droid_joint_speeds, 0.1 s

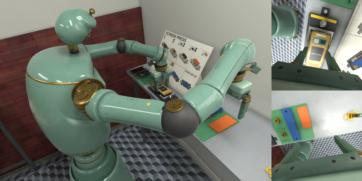R joints 122 64 -98 86 -126 125 -24, 520 -430 188, 0 0 -100, 3 -100 0, 110. L joints 95 9 -88 82 119 -110 19, 513 -9 44, 0 0 -100, 100 0 0, 57. Torso joints 249. Base. Camera 54 -760 646, 30 77 -57, 89 -44 -13

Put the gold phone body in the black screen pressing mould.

[0.00, 0.00, 0.00, 0.00, 0.00, 0.00, 0.00, 0.00, -0.04, 0.00, 0.00, 0.01, -0.05, 0.02, -0.05, 0.57, 0.000, 0.000, 0.000, 0.00]
